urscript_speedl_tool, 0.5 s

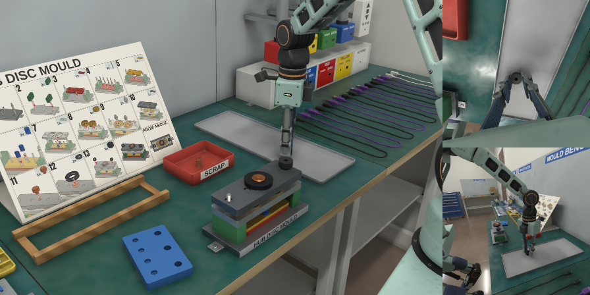R 165 528 1017, 0 100 -1, 29 1 96, 27. Base. Camera 561, 0 46 89, 100 0 0

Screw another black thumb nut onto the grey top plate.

speedl(in_tool([0.009, -0.072, -0.102, 0.00, 0.00, -0.73]), a=5)
rq_move(222)
set_base([0.000, 0.000, 0.000])
